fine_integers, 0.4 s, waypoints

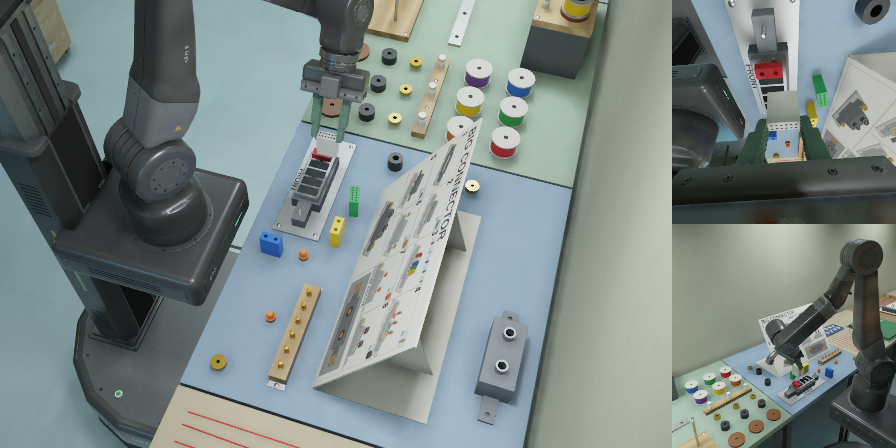R 320 175 134, 1 -50 -86, 100 1 0, 36. Base. Camera 604 -683 1188, -17 53 -83, 95 30 0
31973,17527,13412,19123,19342,-5128,3593,0,0,0

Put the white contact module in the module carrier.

30382,17075,10395,19395,19109,-5208,0,4,-2,-3
